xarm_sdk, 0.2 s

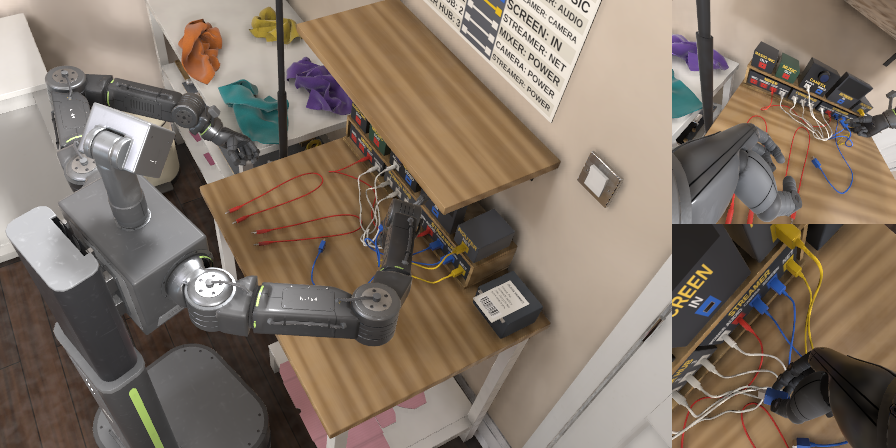R 591 -213 114, 30 80 -52, -4 -53 -85, 7, tips 12 31 105, 20 49 106, 5 51 106, -9 36 47, -18 35 43. L 430 122 193, -22 -86 -47, -91 1 41, 10, tips 15 -23 91, 15 -55 91, 6 -37 63, -8 -34 55, -18 -33 50. Base. Camera -246 -806 1395, 46 42 -78, 71 -70 4
right.set_servo_cartesian([590.7, -212.7, 113.9, -121.4, -7.5, -15.8])
right.set_gripper_position(75)
right.move_thumb(11.6, 30.6, 104.5)
right.move_index(19.9, 49.2, 106.0)
right.move_middle(4.7, 51.3, 105.6)
right.move_ring(-8.9, 35.8, 46.6)
right.move_little(-18.5, 35.2, 42.7)
left.set_servo_cartesian([429.8, 122.3, 192.7, 138.7, -51.7, -56.2])
left.set_gripper_position(108)
left.move_thumb(14.6, -23.2, 90.6)
left.move_index(14.6, -55.4, 91.5)
left.move_middle(5.6, -36.8, 62.5)
left.move_ring(-8.4, -33.7, 55.5)
left.move_little(-18.2, -33.2, 49.5)
base.move(0.0, 0.0, 0.0)

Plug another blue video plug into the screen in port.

right.set_servo_cartesian([605.1, -225.9, 119.7, -113.8, -2.5, -25.0])
right.set_gripper_position(0)
right.move_thumb(13.9, 45.9, 98.9)
right.move_index(18.9, 40.8, 103.4)
right.move_middle(4.4, 43.7, 102.6)
right.move_ring(-9.1, 36.0, 46.3)
right.move_little(-18.1, 35.2, 42.8)
left.set_servo_cartesian([429.7, 122.2, 192.6, 138.8, -51.8, -56.3])
left.set_gripper_position(109)
left.move_thumb(14.6, -22.3, 90.6)
left.move_index(14.2, -56.0, 91.3)
left.move_middle(5.6, -36.9, 61.8)
left.move_ring(-8.4, -33.6, 55.0)
left.move_little(-18.0, -33.1, 49.1)
